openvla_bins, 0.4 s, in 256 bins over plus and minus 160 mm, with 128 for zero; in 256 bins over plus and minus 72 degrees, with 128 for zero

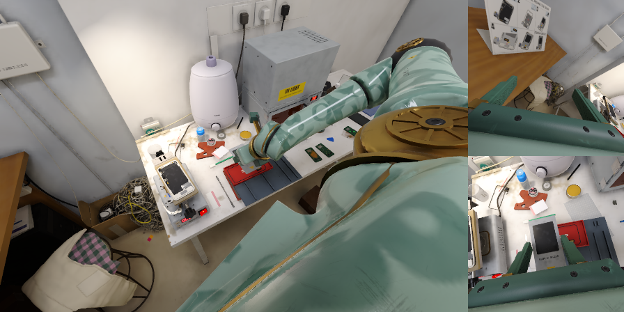R 36 -1 658, -27 16 95, 86 -39 31, 57. L -450 472 146, -62 -27 74, 57 -80 18, 110. Base. Head -46 51. Camera 656, 0 -62 -78

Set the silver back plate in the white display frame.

60 136 109 128 126 126 118 128 128 128 128 128 128 255 128 128 128 128 128
